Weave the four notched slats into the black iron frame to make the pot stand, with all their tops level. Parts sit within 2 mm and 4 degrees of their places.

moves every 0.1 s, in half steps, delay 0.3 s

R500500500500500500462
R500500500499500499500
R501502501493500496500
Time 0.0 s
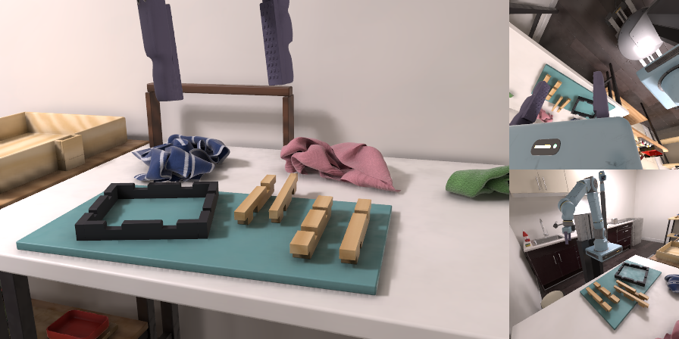C517 R489516331509599489418501443072e410429336

R503504503487498490500
R506504506480496486500
R509506508476494482500
R513508513474488481500
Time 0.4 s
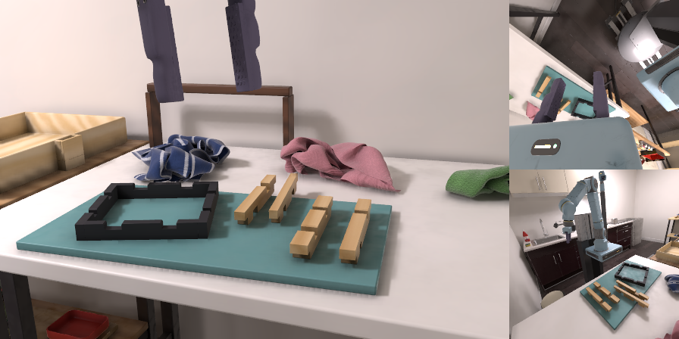C517 R489516331513598484418501442034e409428336

R513510515474484481500
R513512518477480481500
R516516524481476482500
R517518528484474482500
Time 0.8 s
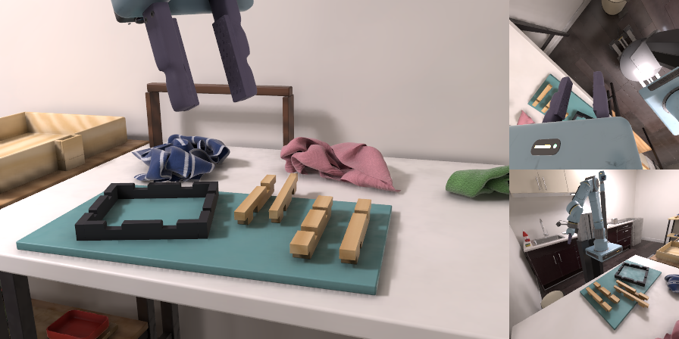C517 R491518334528590468424501435034e408428338

R519520532484472482500
R520520536486468483500
R522524544490466485500
R523526548491468486500
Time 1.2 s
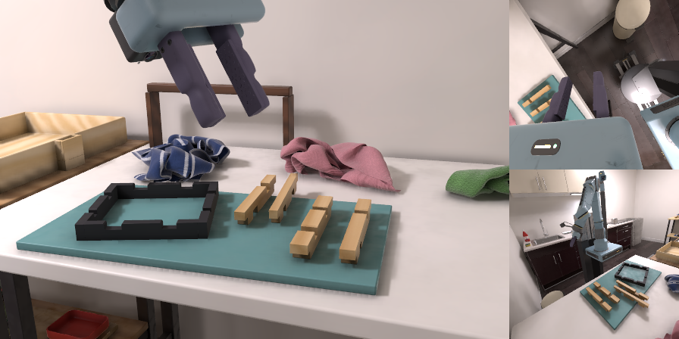C517 R495521340547581464438501422034e410429342

R525526549493468487500
R525528552496466487500
R523530551497464489500
R522528552497464489500e538514507
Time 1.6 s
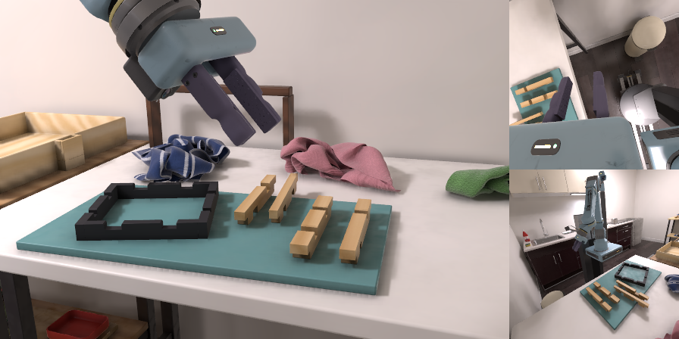C517 R501527350563572472460500408034e415431347

R522530555498464490500e544514498
R523530553500464492500
R523528553500464492500
R522528555500462492500
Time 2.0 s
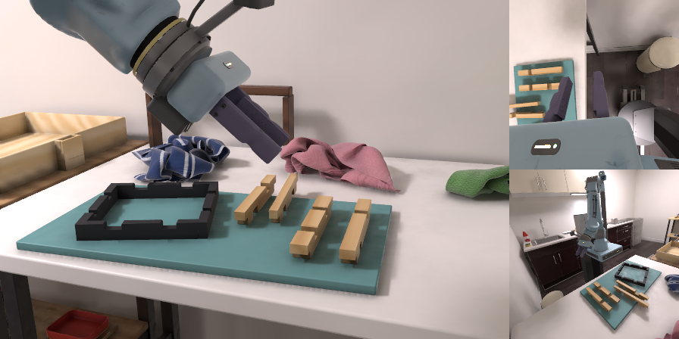C517 R505534362574567490486500401034e423434349

R519524549500468494500
R515520537500474497500e539518485
R512518531500478497500e543518467
R510518527500480497500e552522447
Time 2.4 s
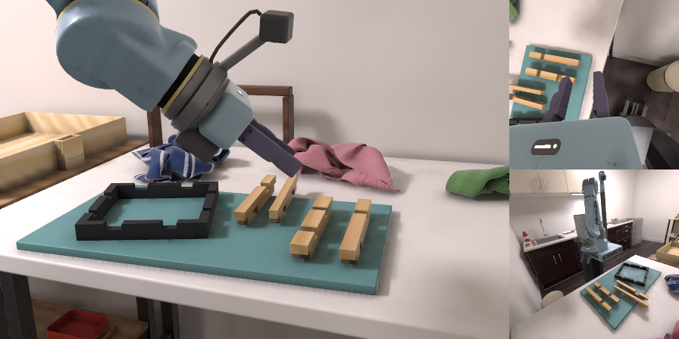C517 R510540373577563509512500401034e433438349

R512518528500480497500e561530431
R513518530501478496500e567540420
R512518531503478497500e567550417
R512522539501474499500e575566408
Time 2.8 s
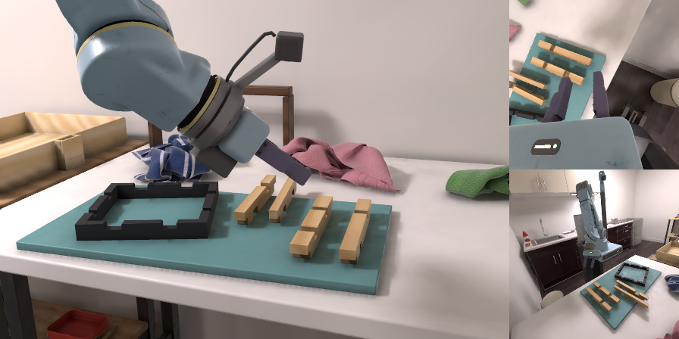C517 R513544380576562522528500404034e444443338

R516528546501468499500e585590401
R516530549501464499500e582604404
R515526548503462497500e567602423
R512524545503462497500e549588444
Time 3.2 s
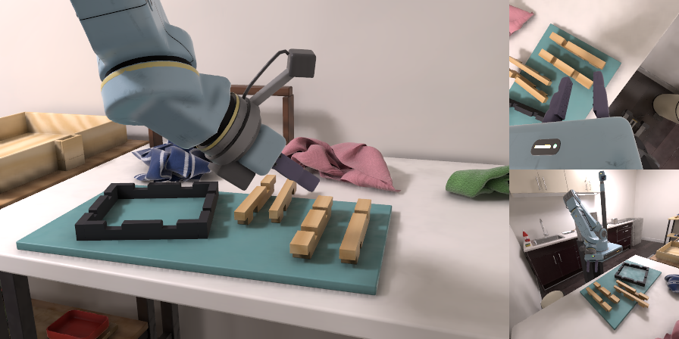C517 R516549388571560537546500411034e460457319

R509524542501460499500e538574461
R508522538501462499500e531564471
R506518531501464499500e525558474
R503518528500462500500e520552480
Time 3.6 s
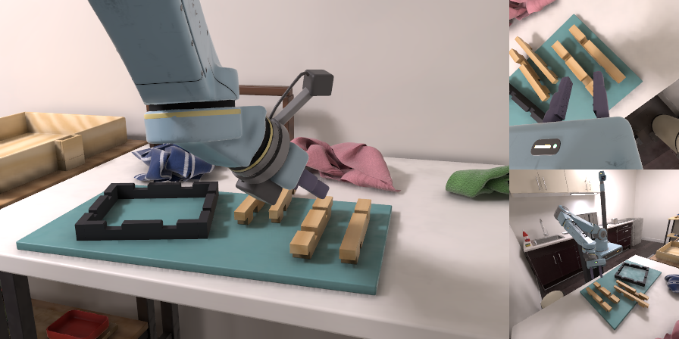C517 R519554398559558556569500428034e472477306

R503514525501462501500e514536491
R503512520503464500500e510518504
R502508516501466499500e506502514
R499506513500474500500e503494517
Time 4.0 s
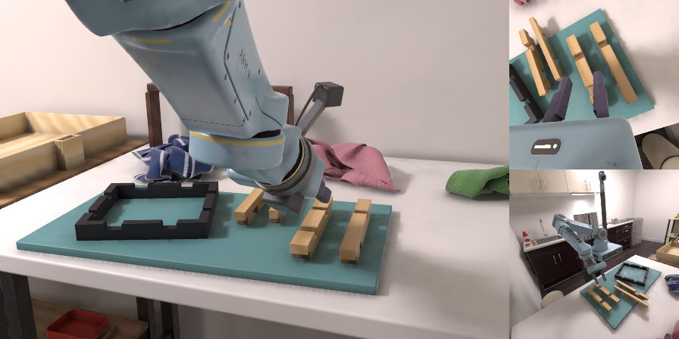C517 R520558404541557571586500450034e476487303

R499502507500482500500
R500502503500490500500
hold
R499500501
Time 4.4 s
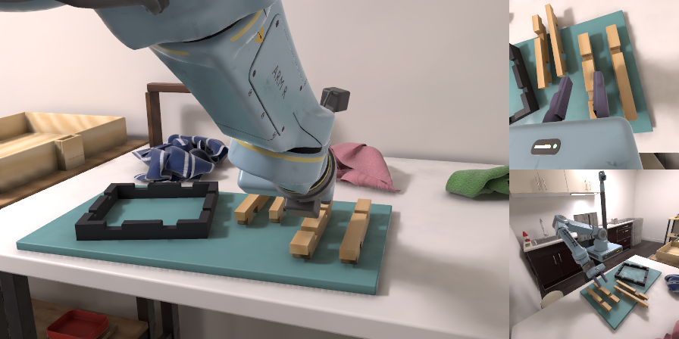C517 R520559407526557578595500468034e477487306

hold
hold
R500508500
R500516500
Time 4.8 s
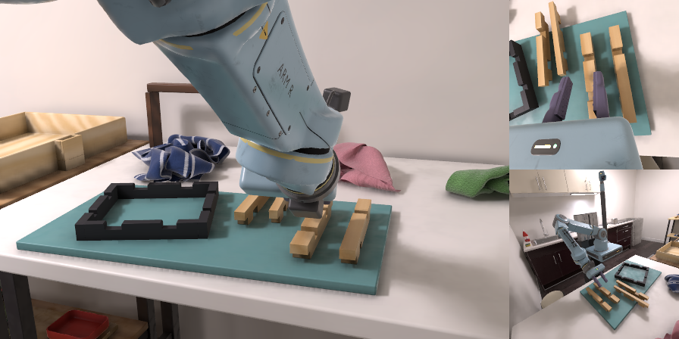C517 R520559407525557578595500470034e477486306

R503526500501500499500
R503534500
R500534500
R499528501
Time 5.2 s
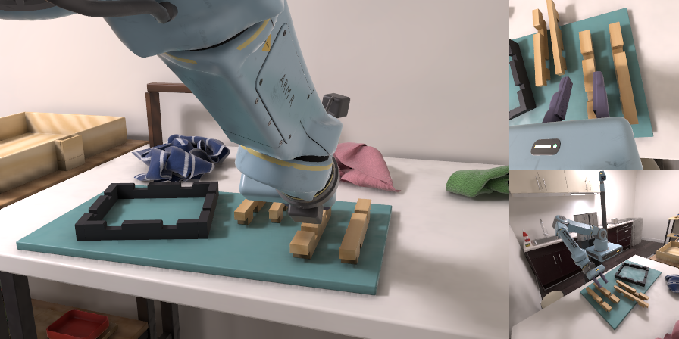C517 R520563407525556579595499470034e479490305

R499520499
R501512499
hold
hold
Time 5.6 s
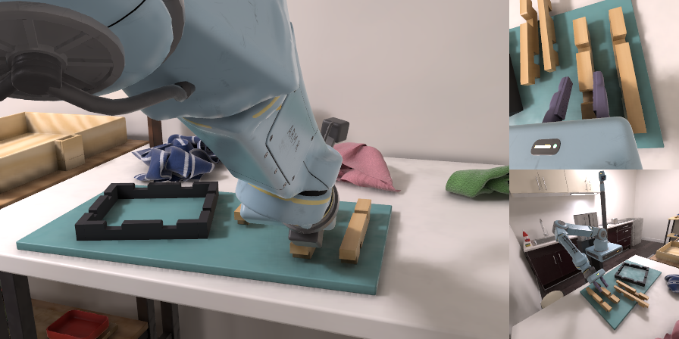C517 R520569407526556579595499470034e481497304

hold
R500500500500502500466
hold
hold
hold
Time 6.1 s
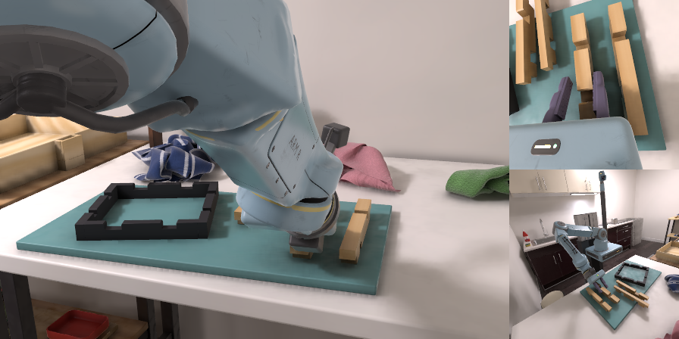C517 R520569407526556578595499469034e481498304

hold
hold
R500494500
R500482500
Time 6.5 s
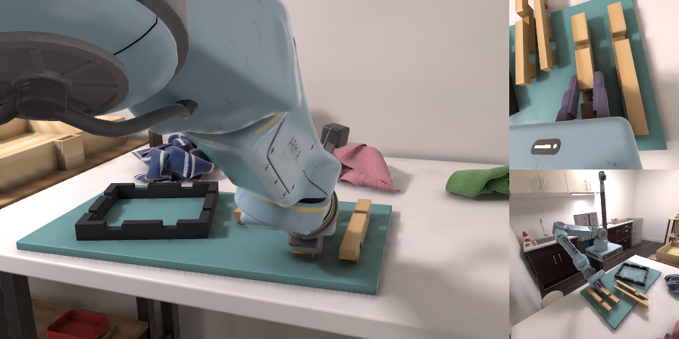C517 R520569407526556578595499469020e481498303

R500470500
R500462500
R499460501500502500500
R499464501500506500500
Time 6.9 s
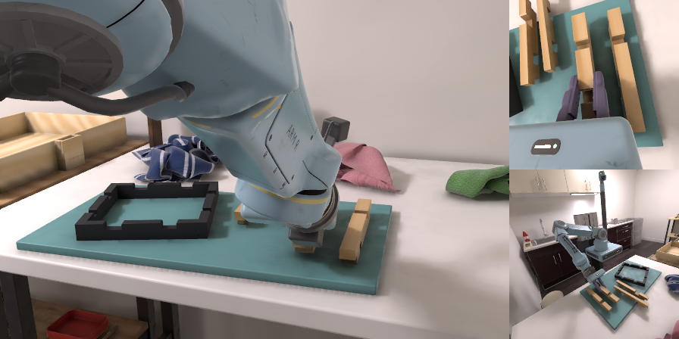C517 R520566407526556578595499469020e480494304

R499474501500514500500e494494489
R496482501500524500500e501520479
R493490502500530500500e507536476
R492496503500536500500e513542487
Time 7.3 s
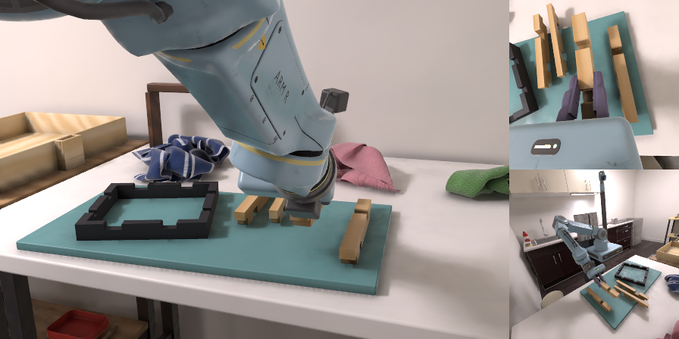C517 R520558407531556577593499464020e477488304

R489498506500538500500e514534503
R485498507500538500500e513522518
R482500507499538499500e513508532
R479500507499538499500e512496548
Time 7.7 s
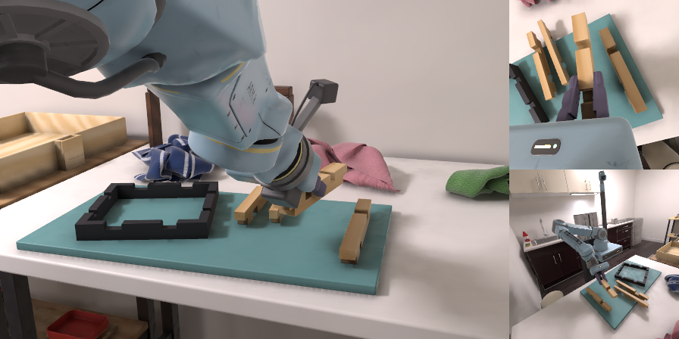C517 R518557408549556567581500441020e480496301

R475500509500540500500e509482562
R472502512500538500500e496440591
R469500512499538499500e480408612
R465498513499540499500e479428613
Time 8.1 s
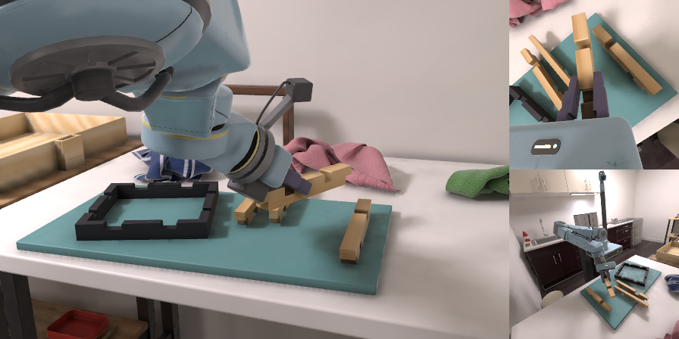C517 R514556410566556550560500420020e482495311

R463498512500540500500
R462500513499538501500
R459500516497538500500e472464604
R459500516499540499500e459456611
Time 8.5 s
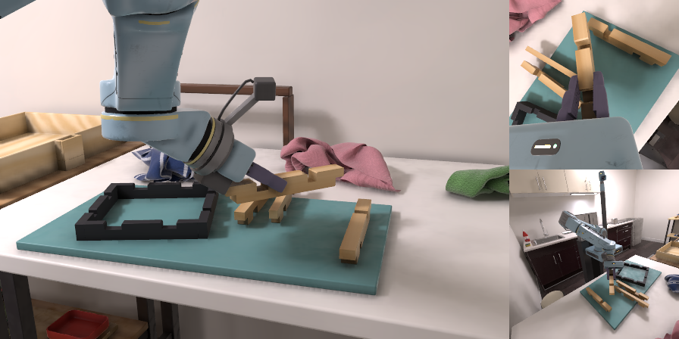C517 R506557413578556529535500406020e479481333

R461498515500540500500e459468600
R458498515500540500500e469486587
R458500515500538500500
R458500515500536500500
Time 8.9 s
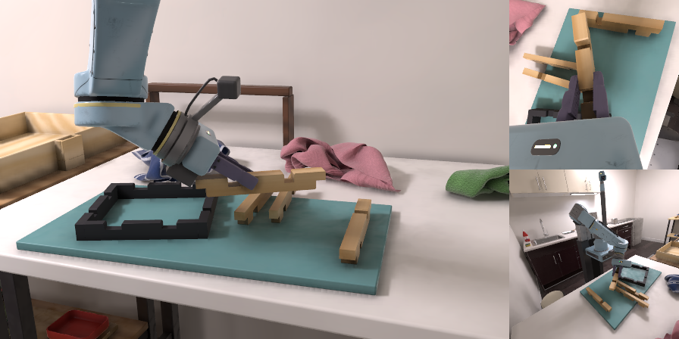C517 R497557417583556505506500400020e472474356

R458500515500538500500
R456500516499538501500
R455500518499538501500e480516558
R456498516500538500500e481520554
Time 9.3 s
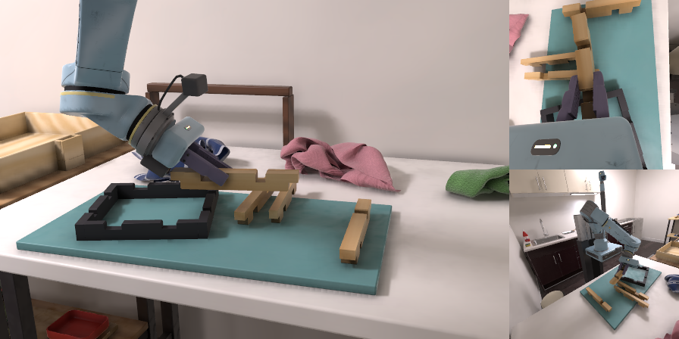C517 R488557420580556481477500403020e466475371

R456500516500538500500
R455500518500536500500
R456500516500536500500
R455500518500538500500
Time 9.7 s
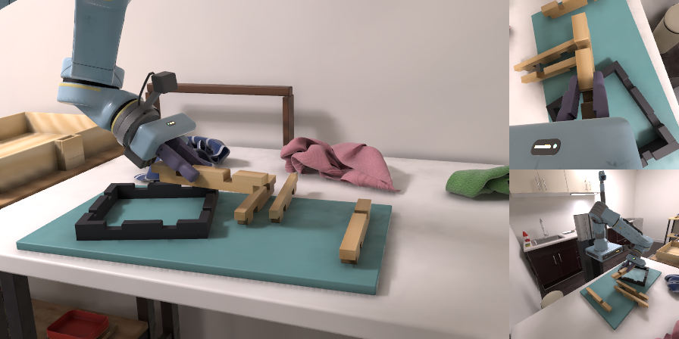C517 R478557424571557458450500414020e461478384

R456500516500538500500e481522540
R456500516500538500500e484522534
R461498515500538500500e482520533
R462500513500538500500
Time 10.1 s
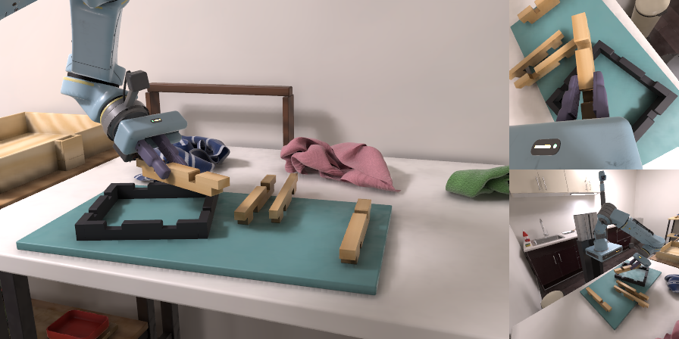C517 R468557428556557440427500431020e456482393

R466500512500538500500e478510529
R469500512500538500500e478506526
R470498510500538500500e478504523
R476500507500536500500e479500519
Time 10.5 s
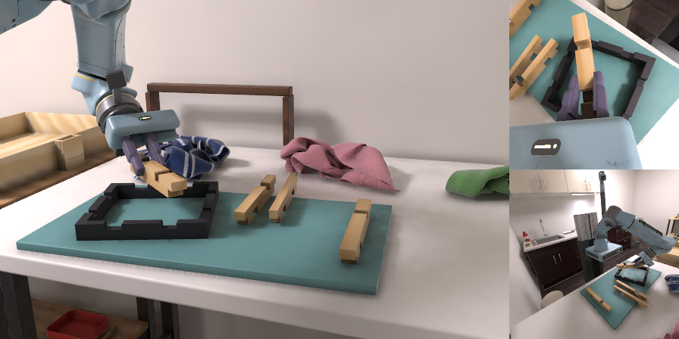C517 R460557431537557426411500455020e452485400

R479500507500536500500e485504516
R480500506500536500500e495510511
R485506504500532500500e502512507
R487512504500526500500e503514506
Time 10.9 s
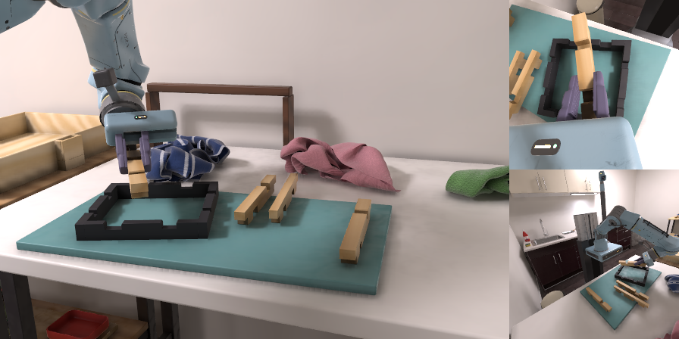C517 R454556433514557419402500482020e448486404

R494516503500516500500
R499514501
R499508499
hold
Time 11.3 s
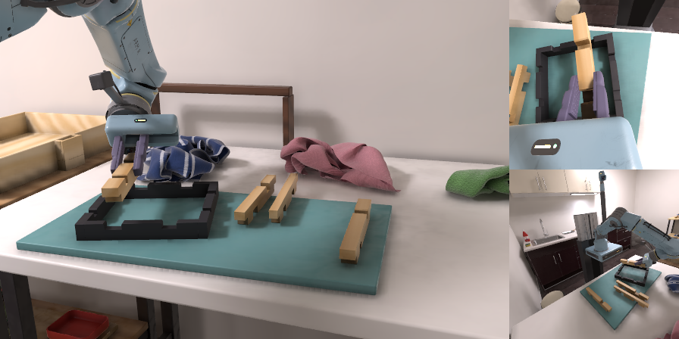C517 R452559434498557418400500502020e449489405

hold
hold
R501502501
R504504504499502499500
R504508504
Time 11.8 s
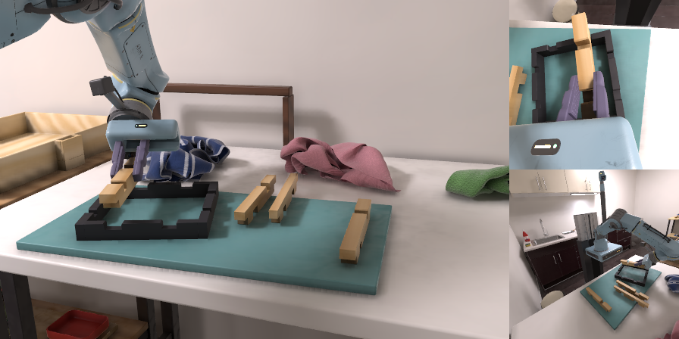C517 R451560434498557418400500502020e449490405

R503510503
R501510501
R500510500
R500510500
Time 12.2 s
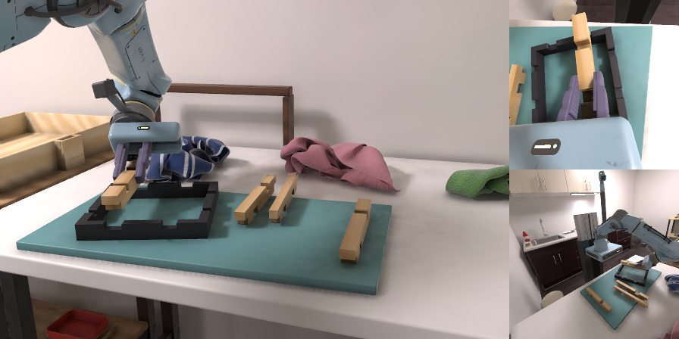C517 R452561434498556417400500503020e449492406

R500510500
R500510500
R500510500
R500510500
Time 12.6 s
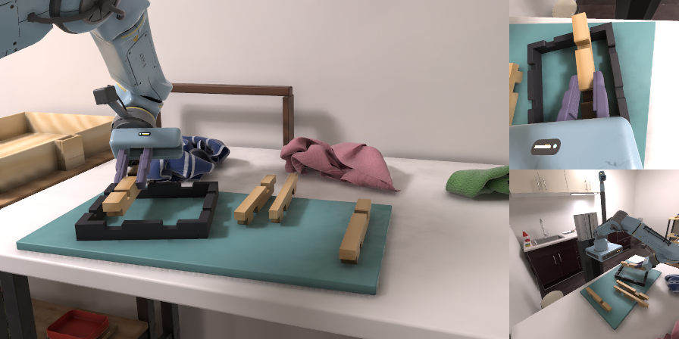C517 R452564434498556417400500503020e450493407

R500510500
R500510500
R500510500
R500510500
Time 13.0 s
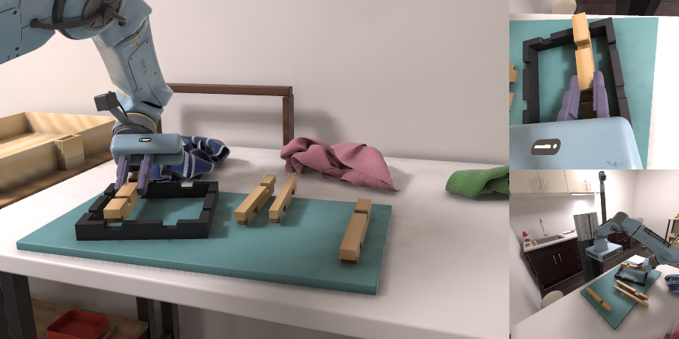C517 R452566434498556417400500503020e450495407

R500510500
R500510500
R500508500
R500506500
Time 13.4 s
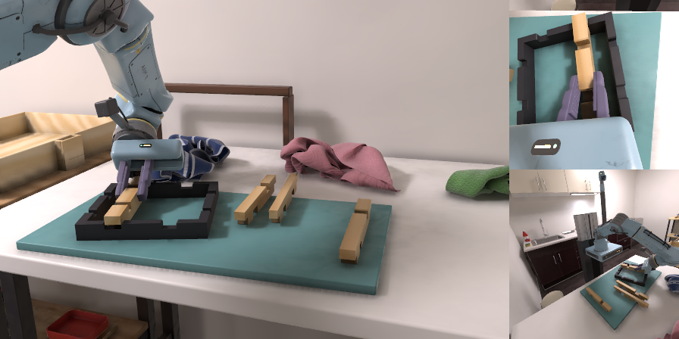C517 R452568434498556417400500503019e450496407

hold
hold
R500500500
hold
hold
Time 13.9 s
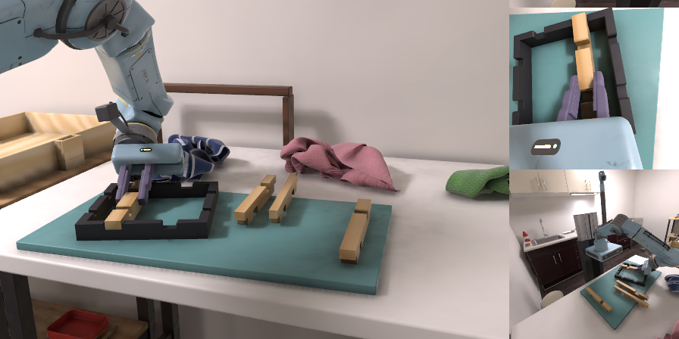C517 R452569434498556417400500503019e451497408

hold
R500500500500500500510
R500500500500500500508
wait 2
R500496500
R497486500
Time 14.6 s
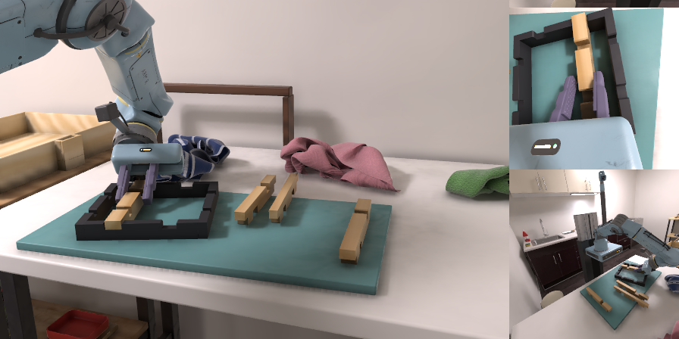C517 R452569434498556417400500503028e451497408

R497476500
R497464500
R500460500
R501466499500496500500
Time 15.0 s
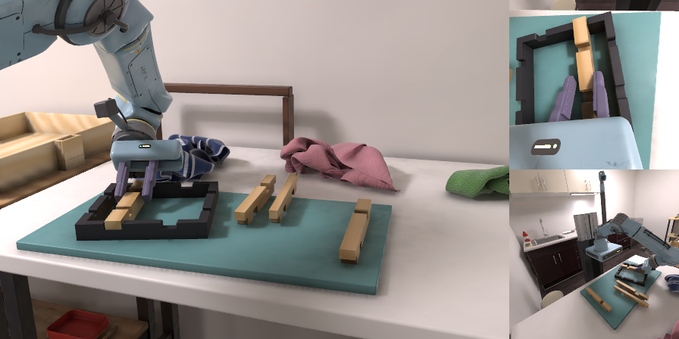C517 R452566434498556417400500503028e450495407

R506474500500488500500
R508482500500478500500
R511490500501470501500
R513498501501466501500e496488496
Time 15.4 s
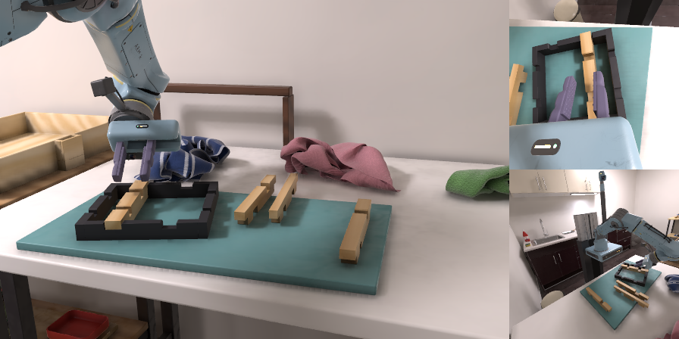C517 R452559434501557418400500499028e447488407

R516500501503464500500
R520500500503464500500
R521500501501462501500
R524500501501462501500
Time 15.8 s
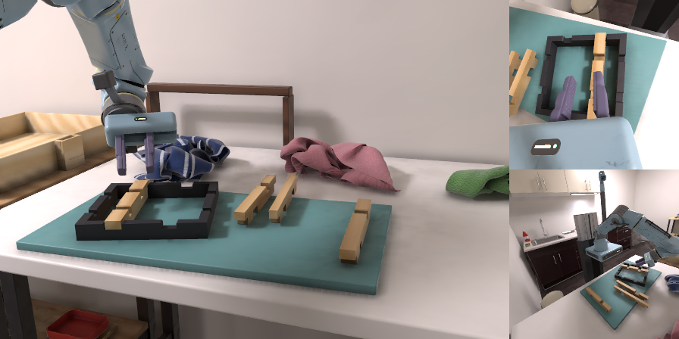C517 R455558434521558421403500474028e445485406

R525500502503462500500
R527500501503462500500
R528500502501464501500e511484480
R531500502501464501500e515486479
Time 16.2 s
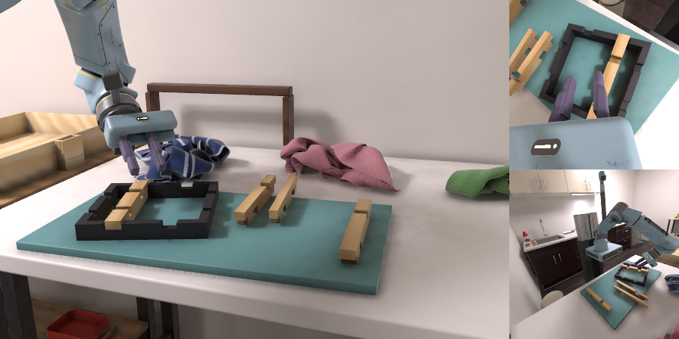C517 R460558434542559431415500447028e444480404

R533502501501464501500e514484477
R533502501501462501500e514484474
R534500502501462501500e517484471
R534500502501462501500
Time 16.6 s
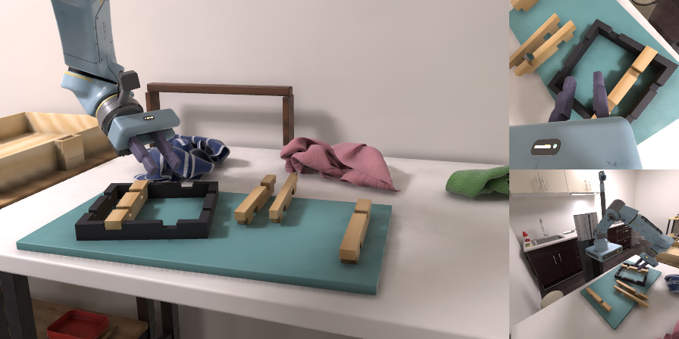C517 R467558435559560446433500426028e447477399

R531500502501464501500
R533500504501464501500
R533500504500462503500
R531500502500462503500e525488460
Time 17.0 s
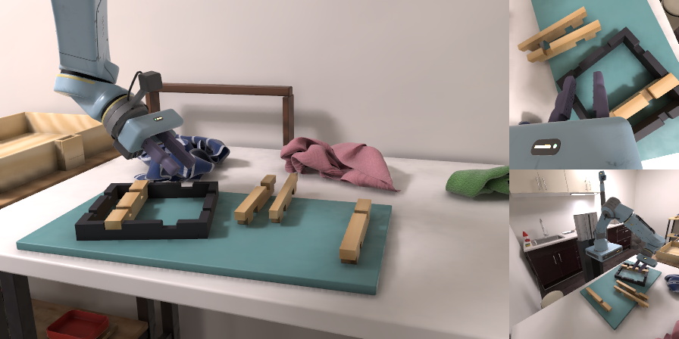C517 R474558436571561466457500410028e450473393

R531500502501462501500
R533502504501464501500
R530500504500464503500
R530500504500462503500
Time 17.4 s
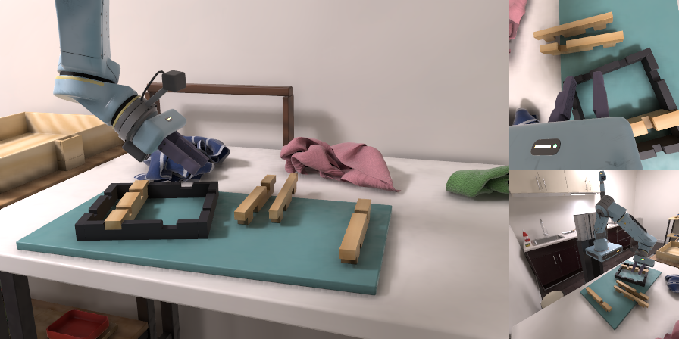C517 R481558436577562488485500401028e455470385

R530500504500462503500e526496450
R530502504500464503500
R530502504500464503500
R527500504500462503500
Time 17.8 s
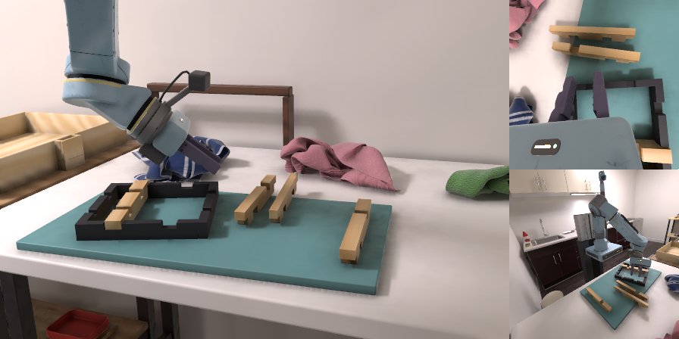C517 R488558437576564510513499401028e459468375

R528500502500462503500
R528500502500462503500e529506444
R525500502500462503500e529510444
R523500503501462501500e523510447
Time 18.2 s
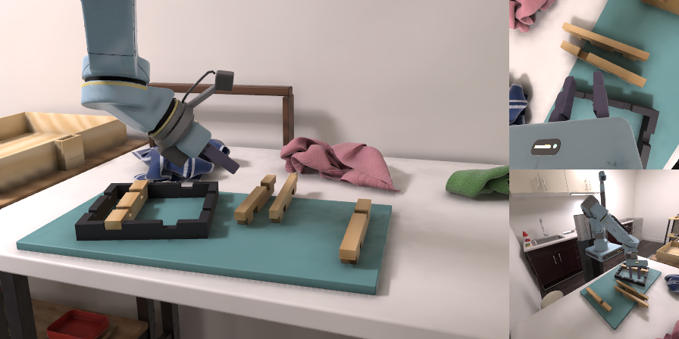C517 R494558438570565530540500408028e464468364

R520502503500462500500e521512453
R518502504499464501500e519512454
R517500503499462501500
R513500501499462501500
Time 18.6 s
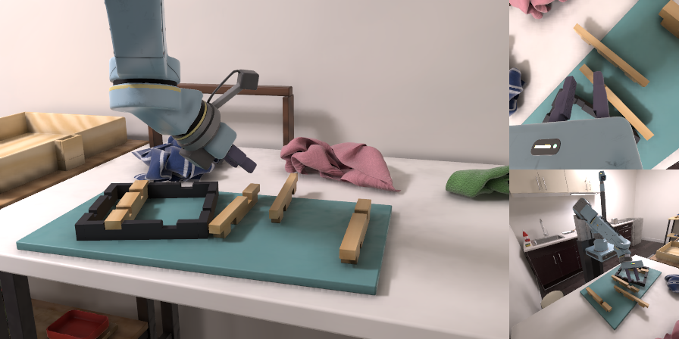C517 R499558438557566549565500424028e469470353

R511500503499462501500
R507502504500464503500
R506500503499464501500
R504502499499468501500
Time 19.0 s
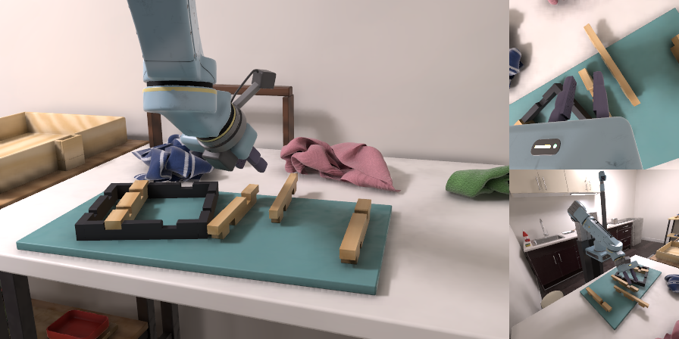C517 R502558439541567562584499446028e472472345

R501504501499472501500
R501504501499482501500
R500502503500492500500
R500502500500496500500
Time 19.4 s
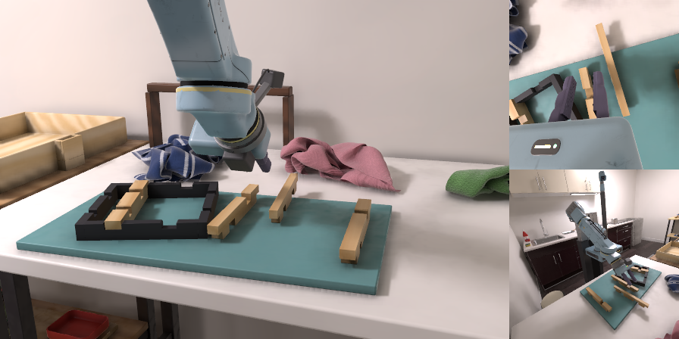C517 R503559439524568569595500468028e473472343

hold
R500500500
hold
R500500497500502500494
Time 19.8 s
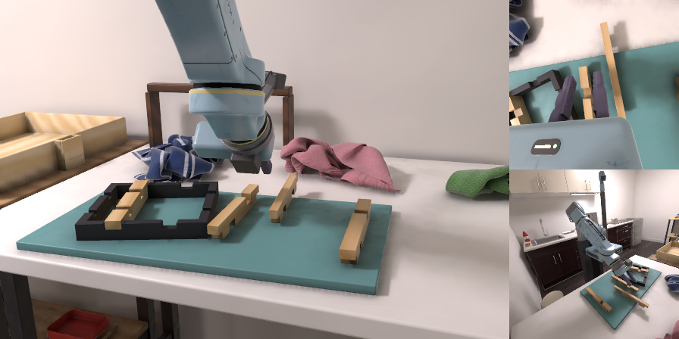C517 R503559439521568570596500472028e473472344

R493500490
R486500480e508506472
R481500473501502499500e509508462
R478506468501504499500e509510459
R477514469e514520457
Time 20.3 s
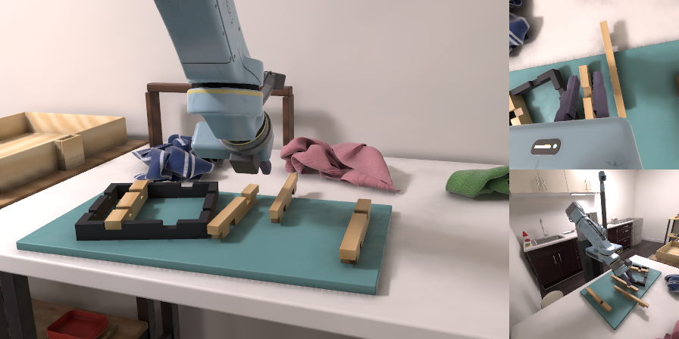C517 R502559437521568570596500471022e473473341

R481522473499502499500e521534459
R488532483
R493536493
R499532499
